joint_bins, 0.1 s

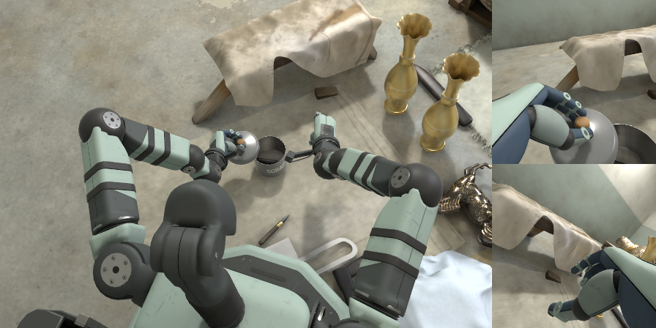R joints 104 9 43 91 10 39 -20, 618 25 191, 34 35 -87, 92 7 39, 34, tips 12 7 105, 12 72 106, 5 36 62, -8 34 55. L joints 107 38 33 116 20 61 29, 547 216 153, 56 -41 -72, -64 -77 -5, 14, tips 12 -22 105, 21 -49 105, 6 -50 105, -8 -35 49. Torso joints 22. Camera -78 -193 1353, 41 27 -87, 35 -93 -12

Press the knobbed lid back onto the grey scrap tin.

129 131 123 131 118 132 124 109 128 128 128 128 128 128 128 128 128 128 128 128 127 127 129 127 129 128 129 0 128 128 128 128 128 128 128 128 128 128 128 128 128
